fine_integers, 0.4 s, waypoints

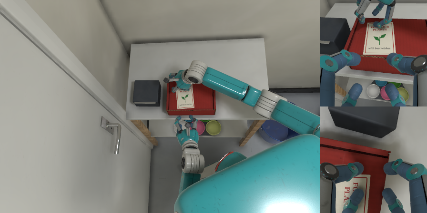R 568 21 107, 34 32 -89, 54 -83 -9, 39, tips 0 -27 123, 26 0 123, 0 26 123, -28 0 123. L 377 67 146, 83 -23 -51, 11 -82 56, 50, tips 0 32 124, 31 0 123, 0 -32 123, -32 0 123. Base. Camera 92 137 1228, 34 0 -94, -40 -90 -14
56781,2059,10692,-27465,-7811,-6193,3949,0,-2674,12282,2644,0,12300,0,2616,12271,-2825,0,12301,37733,6657,14635,23271,5127,12028,4980,0,3164,12351,3146,0,12326,0,-3156,12326,-3172,0,12331,0,0,0

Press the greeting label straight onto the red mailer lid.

53759,3452,11657,-27427,-7779,-6239,4153,0,-2930,12283,2899,0,12298,0,2871,12269,-3653,0,12510,37761,6663,14626,23274,5127,12020,4995,0,3173,12349,3157,0,12321,0,-3168,12320,-3183,0,12325,-4,-1,-3
